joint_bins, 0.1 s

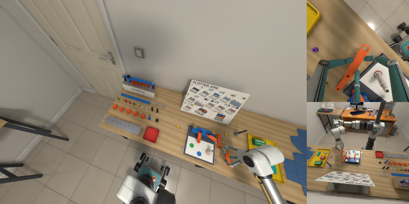R joints 111 82 -83 124 99 -102 -68, 495 -420 865, 0 1 -100, -35 94 1, 35, tips 0 -20 200, 23 12 200, -24 11 200. Torso joints 182. Base. Camera 235 21 1682, 44 24 -87, 47 -88 -1

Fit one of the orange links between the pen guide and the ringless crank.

133 121 132 134 136 125 116 30 128 128 128 128 128 128 128 128 128 128 128 128 128
